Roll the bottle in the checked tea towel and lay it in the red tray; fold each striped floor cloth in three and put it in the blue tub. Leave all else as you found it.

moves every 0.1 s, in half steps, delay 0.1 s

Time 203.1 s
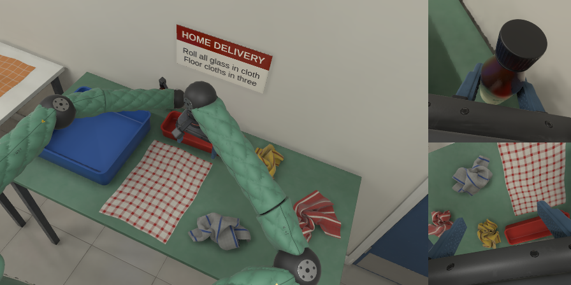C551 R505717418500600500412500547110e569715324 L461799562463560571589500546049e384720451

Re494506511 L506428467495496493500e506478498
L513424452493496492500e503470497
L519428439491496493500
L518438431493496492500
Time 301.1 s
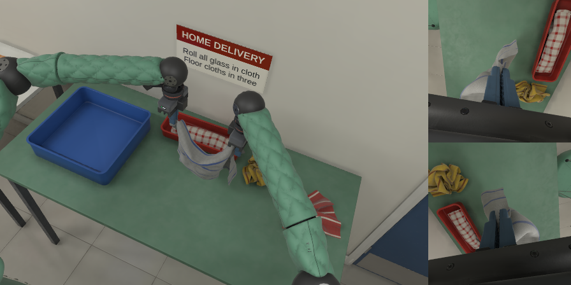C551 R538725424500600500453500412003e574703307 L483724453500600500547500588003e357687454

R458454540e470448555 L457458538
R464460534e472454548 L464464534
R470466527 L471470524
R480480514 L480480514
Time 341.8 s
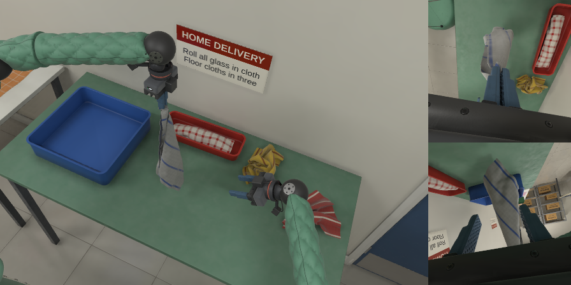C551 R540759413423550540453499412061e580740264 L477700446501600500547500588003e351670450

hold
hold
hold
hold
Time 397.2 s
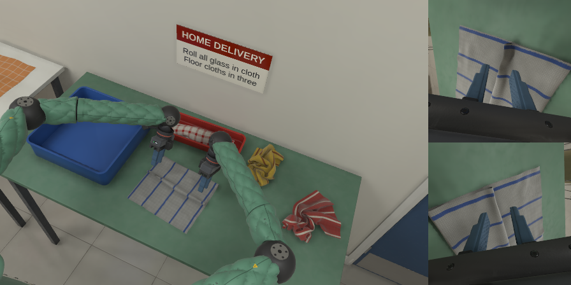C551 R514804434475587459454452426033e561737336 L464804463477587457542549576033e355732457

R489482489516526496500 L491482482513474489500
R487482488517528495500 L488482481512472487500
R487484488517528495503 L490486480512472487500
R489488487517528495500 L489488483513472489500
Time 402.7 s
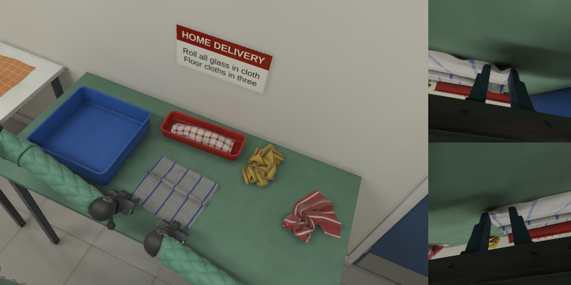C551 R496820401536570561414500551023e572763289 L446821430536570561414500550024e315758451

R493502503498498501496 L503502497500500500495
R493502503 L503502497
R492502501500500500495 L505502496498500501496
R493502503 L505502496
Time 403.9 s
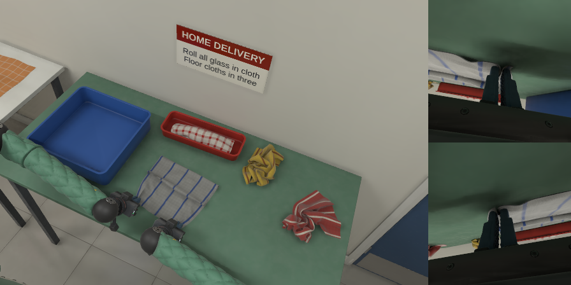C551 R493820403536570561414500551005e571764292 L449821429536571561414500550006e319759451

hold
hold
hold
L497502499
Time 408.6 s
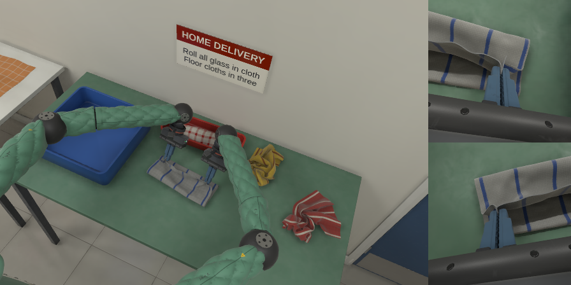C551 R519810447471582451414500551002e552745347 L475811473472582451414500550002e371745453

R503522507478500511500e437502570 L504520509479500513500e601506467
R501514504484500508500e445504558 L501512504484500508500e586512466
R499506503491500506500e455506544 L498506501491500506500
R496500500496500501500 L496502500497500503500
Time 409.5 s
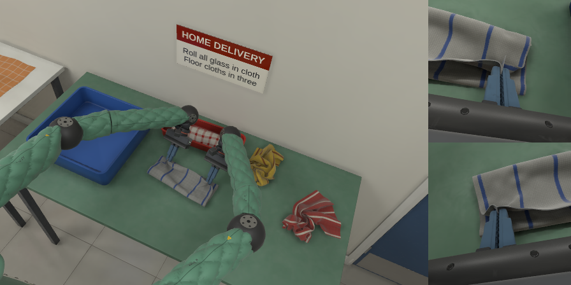C551 R520815449464571439414500551002e543743359 L476816475465571439413500550002e387745448

R501498502 L499498503
R503498507e463502538 L500498506
R504498509e462496539 L501500508
R502498510e461498537 L501500508
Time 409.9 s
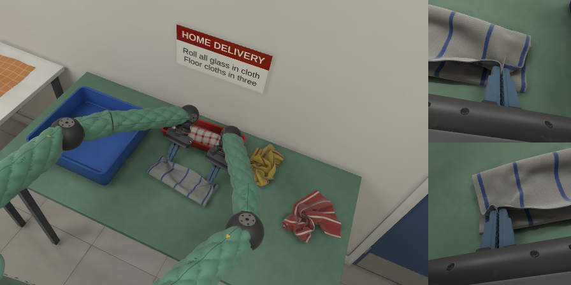C551 R521816450464571439414500551002e542742360 L477816476465571439413500550002e388745447

R500498504e466506533
hold
hold
hold
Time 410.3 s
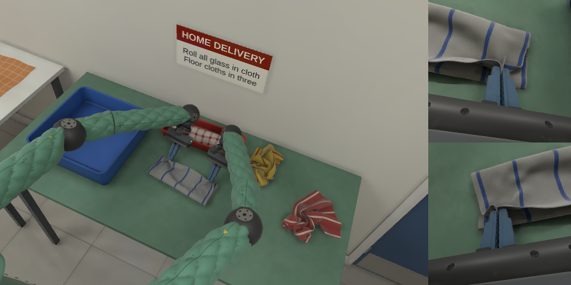C551 R521816452464571439414500551002e541739362 L477816477465571439413500550002e390745446

R500496496500500500514 L494498500499500498515
R504498494500500500519 L490498502499500498518
R509498494502500499500 L487498505
R510496494502500499513 L485496506502500499519
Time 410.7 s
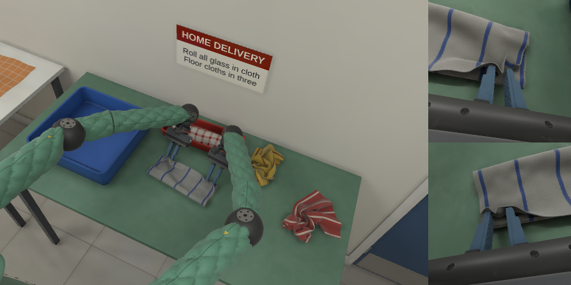C551 R522816451464571439414500551021e541739361 L476816478465571439413501550020e389745447

R511494496501500497500 L486494508
R509492496503500497504 L488492509504500499504
R510484503509500494500 L492486514509500494500
R511474506514500492500 L496474517516500492500
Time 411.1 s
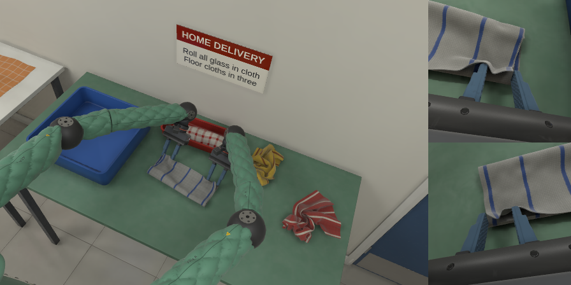C551 R525815451465573441414500551038e543739360 L474815480466573440413500550038e387745447

R510460509519500488500 L499462513520500490500
R508452510521500487500 L500454511521500487500e493470509
R503450507523500487500 L499450509521500487500e484466508
R498454501523500487503 L497454503523500487503e476472510
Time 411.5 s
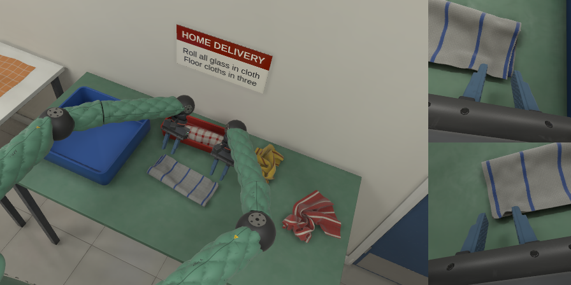C551 R528808453472583452414500551038e548732355 L475808484472583452414500550038e379738451

R496456495523500487500 L497458497523500487500e471476509
R495456493523500487500 L493458494523500487500e467476509
R492464490520500490500 L492464490519500488500e480484508
R492472490514500492500 L494474490513500490500e486492503
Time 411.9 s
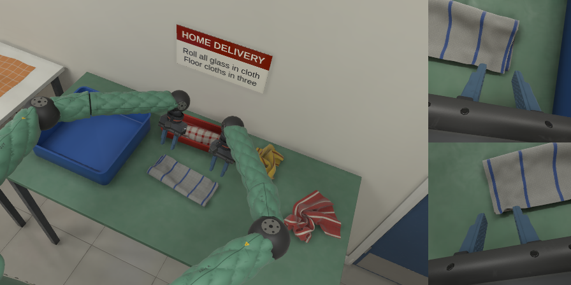C551 R527799452481592466414500551041e555724347 L474799483480592467414500550041e368729455

R493486494507500497500 L495486493
hold
hold
hold
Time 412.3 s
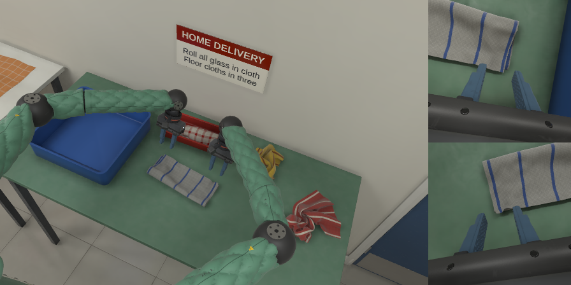C551 R527797451482594471414500551041e558721343 L474797482483594470414500550041e363727457

L497496497
hold
R499494496 L496494495
L496494495
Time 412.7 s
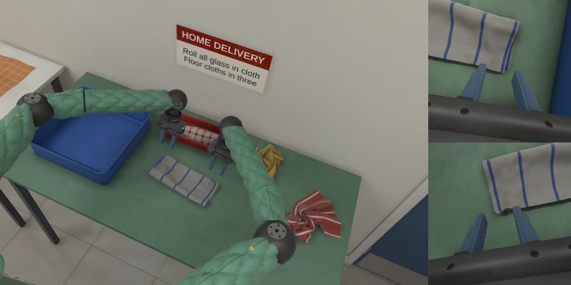C551 R527797451482594471414500551041e558721343 L474797482483594470414500550041e363727457

hold
hold
hold
R489498487503500497500 L490498487504500499500
R478500472507500495500e505500491 L485500472507500495500
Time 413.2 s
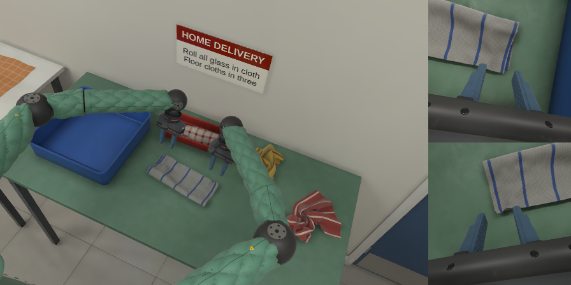C551 R527797451482594471414500551041e558721343 L474797482483594470414500550041e363726457

R464504452512500493500 L476506449512500493500
R454510438517500489500 L469512433518500491500
R451518435521500487500 L470518430521502487500
R456520444521502487500e520506464 L474520439521502487500e460510503
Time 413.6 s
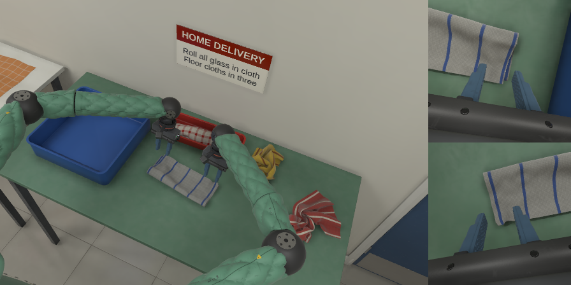C551 R520799442488597479414500551041e564719334 L469799472487597479414500551041e352726458

R467526455519502488500e513506473 L479526452519500488500e468506502
R475530463519502488500 L483528462519500488500
R482528477516500492500 L488530475515500490500
R487532484512500493500 L490532485513500490500
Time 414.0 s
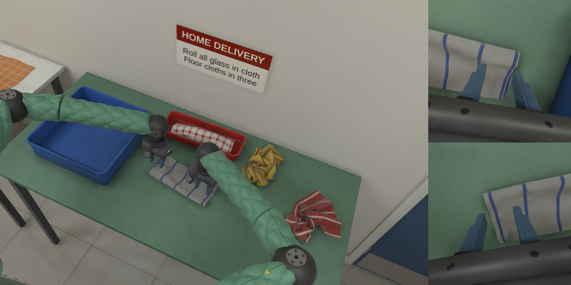C551 R513804432497600494414501552041e569719324 L465804462496600494414500551041e342726459

R492538490507500497500 L494538490
R494544491 L494544491
R496540495 L496542495
R497534497e490518519 L497536497
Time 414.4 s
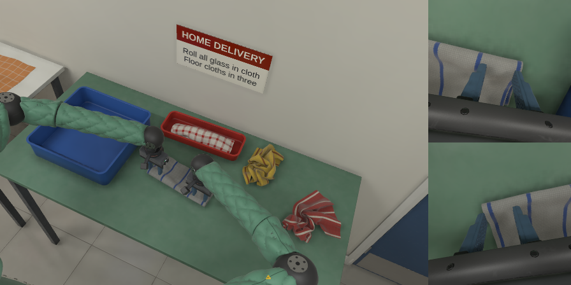C551 R512813430500600500414500552041e570724322 L464813459500600500414500551041e340730459

R497526497 L497526497
R497520499 L497520499
R497516499 L497516499
R497512499 L497514499e514510499
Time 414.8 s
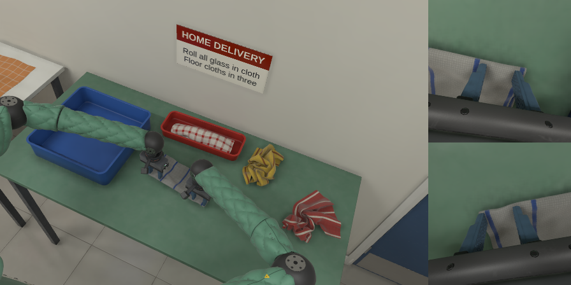C551 R511820429500600500414500552041e569726323 L464820459500600500414500551041e340734458

R497512499 L498510501
L498504501
hold
R499500498
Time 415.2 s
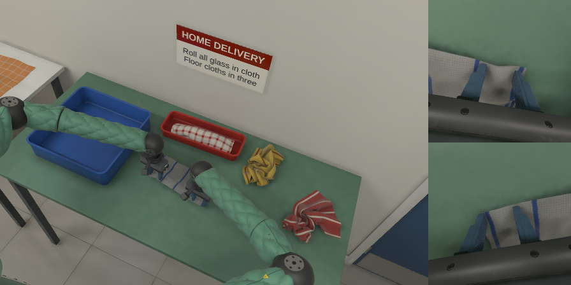C551 R511822429500600500414500552041e569727323 L464821459500600500414500551041e341734458

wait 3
R496500500499500498496 L499504498500500500496
R494500502499500498493 L501504497500500500493
R493500503 L502504495
R492500501 L502502495500500500493
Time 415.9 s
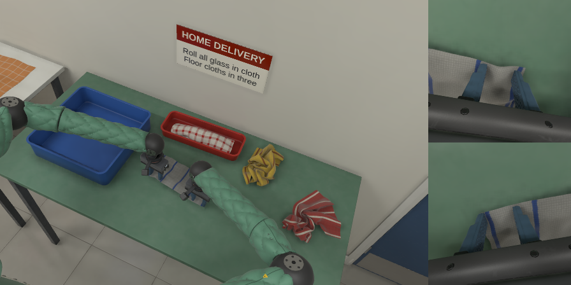C551 R511822430501600500414501552040e569727324 L464821459500600500414500551034e341734458

R492500501500500500493 L504502494
R492500501 L504502494500500500493
R492500501500500500493 L502502495
R492500501 L502502495500502500495
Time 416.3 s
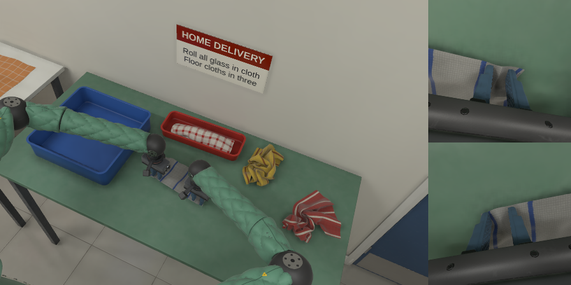C551 R510822430501600500414501551027e568727325 L465821458500600501414499551021e342734458

R492500501500500500495 L502502495
R492500501 L502502493497500499494
R492500501500500500494 L502502493
R494500500 L502504495500500500497
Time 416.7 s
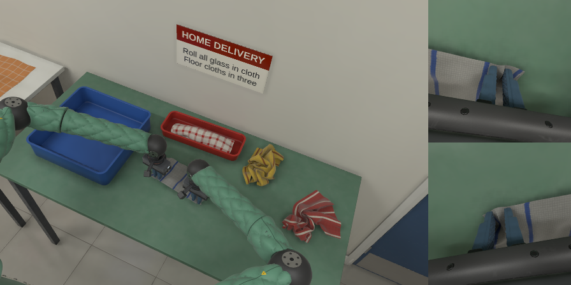C551 R509822431501600500414501551016e568727326 L466821457500600501414500552011e343734458

R492500501500500500496 L504504494
R493500503 L502502495500500500497
R494502502500500500497
L499504496
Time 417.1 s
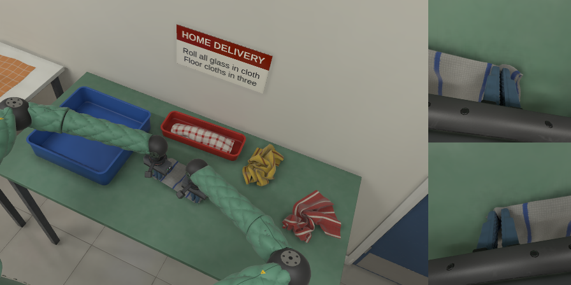C551 R508822432501600500414501551008e567728327 L467821457500600501414499551004e344735458

R497500497498500501497
L499502496498500501497
hold
R497500499500500500504
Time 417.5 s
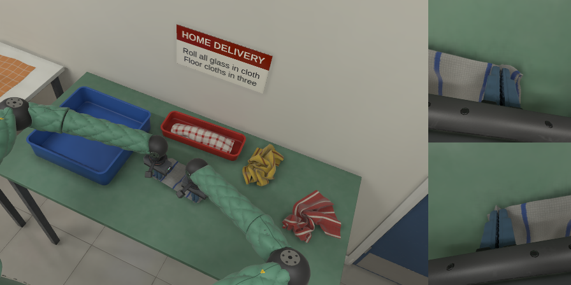C551 R508822432501600500414501551002e567728327 L467821457500600501414499551003e345735458

L497504497499502498504
hold
L499504496500500500500
hold
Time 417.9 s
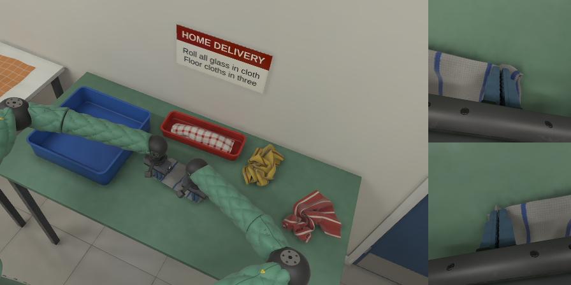C551 R508822432501600500414501551002e567728327 L467821457500600500414500552004e344735458

hold
hold
R497496499 L497498497
R497490499 L497492499
R498482501 L498484501
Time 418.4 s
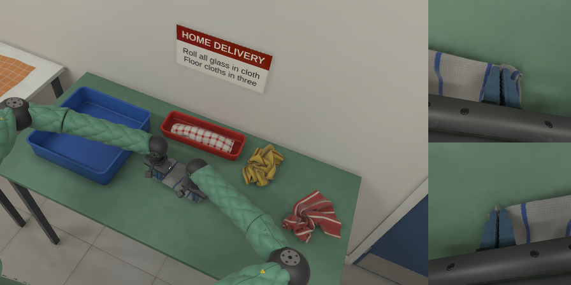C551 R508821432501600500414501551002e567728327 L467821457500600501414500551003e344735458

R499474503 L500476500
R501472502 L501472502
R500474500 L501472502
R499474503e495490510 L499474503
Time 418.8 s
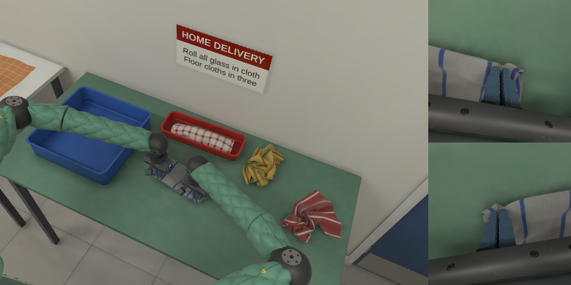C551 R508818433501600500414501551002e567726327 L468818457500600500414500551003e344733458

R500474504 L499476503
R500478504 L499478503e511494500
R498484501 L499484503e511494500
hold
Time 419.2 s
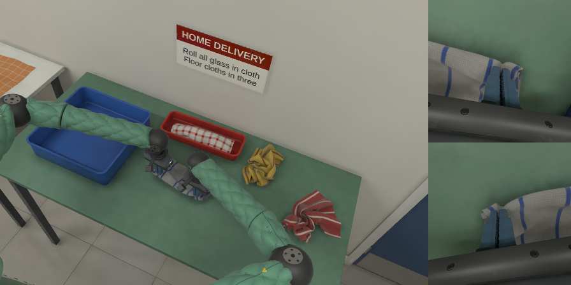C551 R508813433501600500414501551002e567723327 L468813458500600501414500551003e344731458

L499496498
hold
L497496499
hold
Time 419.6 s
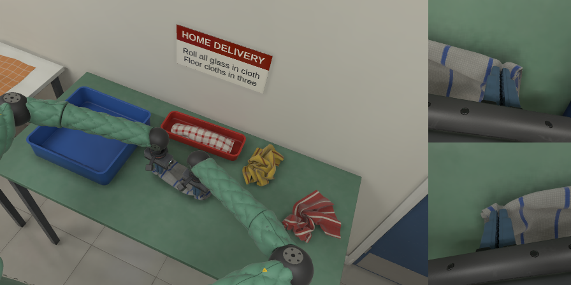C551 R508812433501600500414501551002e568723327 L468812458500600500414500551003e344730459

hold
R500498500 L498498501
L498500501
hold
R497498499
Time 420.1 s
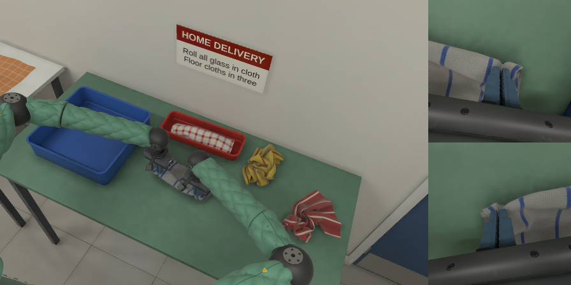C551 R509812434501600500414501551002e568723327 L468812459500600500414500551003e344730459

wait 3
R497502499 L497502499
R497506497 L497506499
R497514497 L499514496
R497518497 L499518496
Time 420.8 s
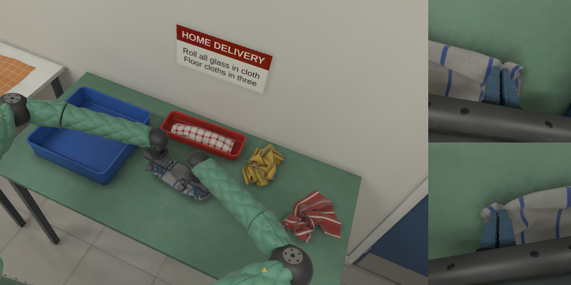C551 R509813434501600500414501551002e567723327 L468813459500600500414500551003e344730459

R497520497 L497520497
R497518497 L497518497
R497514497 L497514497
R497508497500500500514 L497508497500500500514
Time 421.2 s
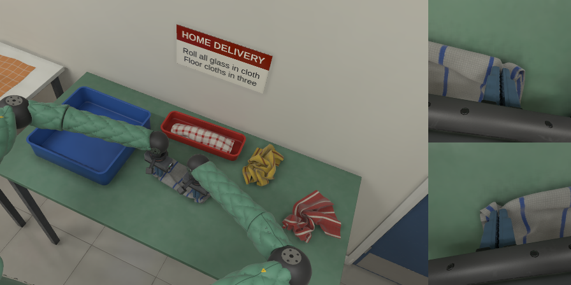C551 R508818433501600499414501551002e567726327 L468818458500600500414500551003e345733458

R499504496500500500505 L496504500500500500504
R500500496500500500513 L494500500499500498512
R504498494 L493498503
R506496493502500499519 L491496504500500500518
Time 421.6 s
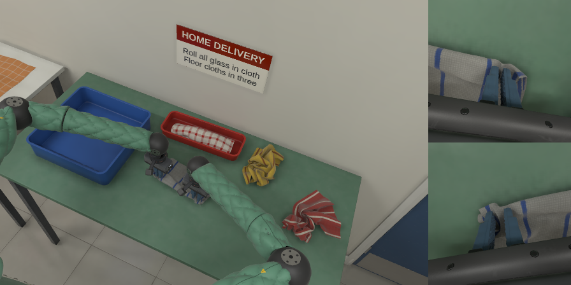C551 R509820433501600499414501552006e567727327 L468820458500600500414500551008e344734458

R507496495 L489496504
R509496494500500500510 L489496504500500500510
R508496493 L487496505
R506496493500500500505 L489496504500500500505
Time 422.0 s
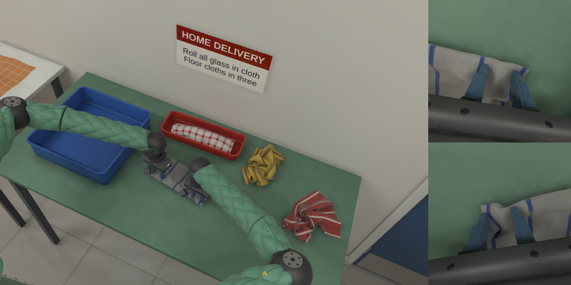C551 R510819432501600500414501551035e568727325 L466819459500600500414500552036e342734458

R504496494 L491496504
R503494497 L492494501
R501484497e495496510 L494486500
R499474498e494490513 L497476499
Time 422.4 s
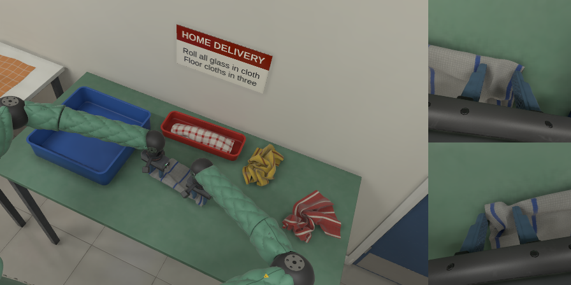C551 R512819431500600500414500551040e569727323 L464819460500600500414500551041e341734458

R497468499500496500500 L499470498500506500500
R497470499500488500503 L497470499500512500503
R497480499500478500500 L497478499500520500500e509490501
R497486499500470500504 L497486499500530500500
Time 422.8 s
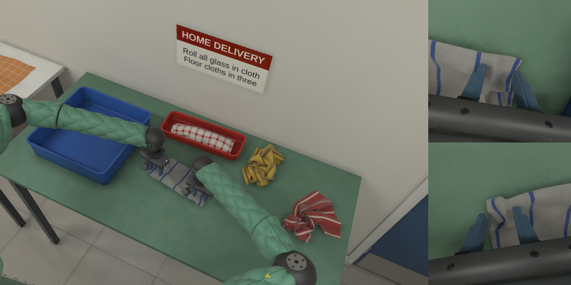C551 R512814431500600500412500548040e569723323 L464814460500600500417500555041e340731458

R499490498500466500500 L497492499500536500500
R499490498500464500500 L497492499500536500500
R497490499499464498500 L497490499500536500500
R497490499499464498500e494498513 L496490500500534500500
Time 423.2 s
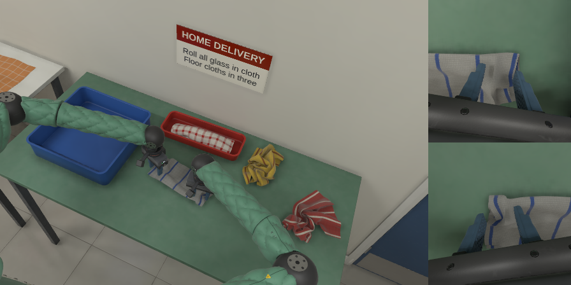C551 R512812431500600500403500525044e570723322 L464812460500600500432500574044e340729459

R499492498500464500500e494498513 L496490501500534500500e511498500
R499492498500466500503e492502514 L496492501500536500503e511498500
R499492498500466500500e494504513 L497492499502536499500e513502499
R499494498500464500500e494506513 L496496500500534500500e513506499
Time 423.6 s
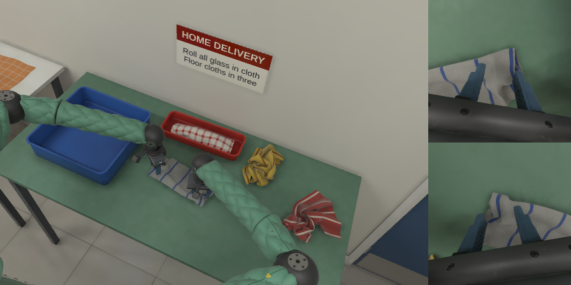C551 R512811431500600500400500499044e570721322 L464811461500600500454500589045e340727459

R501494497500466500500 L496494500500534500500
R501494497500466500500 L496492501500536500500
R499494498500464500500 L496494500500536500500
R499494498500464500500 L494496500500536500500
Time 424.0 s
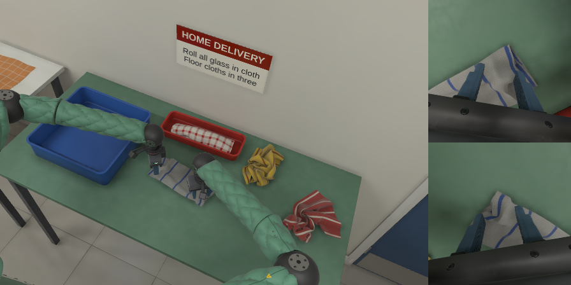C551 R513810430500600500404500473047e570721322 L464810461500600500479500598047e340727459

R501494497499466498500 L494496500500534500500e511500500
R501494497499464498500e495500510 L494494502500534500503
R499494498500464500500 L496494501500536500500
R501496497500464500503 L494496500500536500500
